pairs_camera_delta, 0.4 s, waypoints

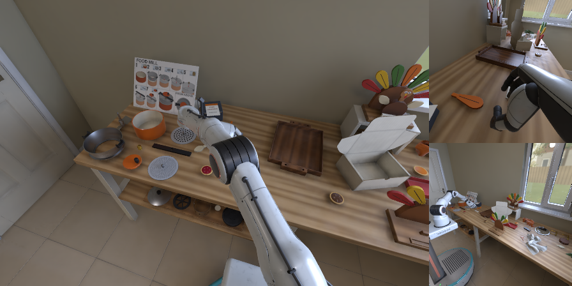R 69 -35 1044, 19 27 94, 95 18 -24, 30, tips 23 31 156, 23 103 158, 9 62 105, -14 57 94, -30 55 85. Base. Camera 1599, 0 -69 -73

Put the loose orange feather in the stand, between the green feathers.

position x=+0 y=+0 z=-1 rotation rx=+0.1 ry=+0.0 rz=+0.0 grip=-1 thumb thumb_x=+0 thumb_y=+1 thumb_z=+0 index index_x=+0 index_y=+0 index_z=+0 middle middle_x=-1 middle_y=+0 middle_z=+0 little little_x=+0 little_y=+0 little_z=+0 | base forward=+46 left=+26 turn_left=-0.1
